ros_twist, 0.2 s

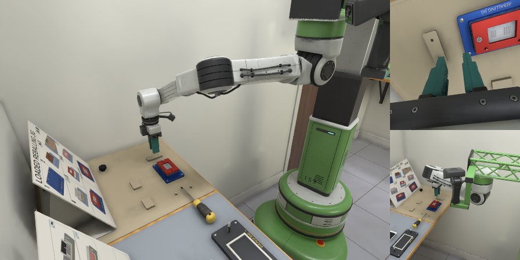R 709 -448 77, 0 0 -100, 28 96 0, 27. Base. Camera 1189 316 630, -61 -64 -47, -71 70 -3

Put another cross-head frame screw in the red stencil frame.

twist: {linear: {x: -0.001, y: -0.050, z: 0.000}, angular: {x: 0.01, y: 0.01, z: 1.45}}
gripper: {position: 0.027}
cmd_vel: {linear: {x: 0.000, y: 0.000}, angular: {z: 0.00}}
